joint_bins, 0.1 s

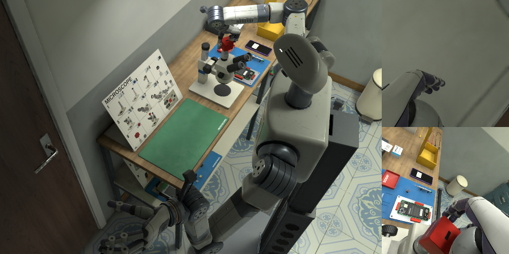R joints 120 89 -126 107 66 -113 139, 357 -579 1137, 0 0 -100, -57 -82 0, 77, tips 15 1 125, 24 92 126, 6 92 125, -10 41 62, -21 39 55. L joints 24 19 35 142 -15 -63 82, 416 523 1480, 95 27 17, 32 -88 -35, 96, tips 15 12 123, 21 -106 124, 4 -106 125, -13 -107 122, -28 -104 102. Torso joints 864. Base. Camera 187 784 2241, 14 -59 -79, -96 -27 4

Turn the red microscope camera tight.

125 143 135 141 109 144 87 205 128 128 128 128 128 128 128 128 128 128 128 128 128 128 128 128 128 128 128 128 128 128 255 128 128 128 128 128 128 128 128 128 128 128 128 128 128 128 128 128 128 128
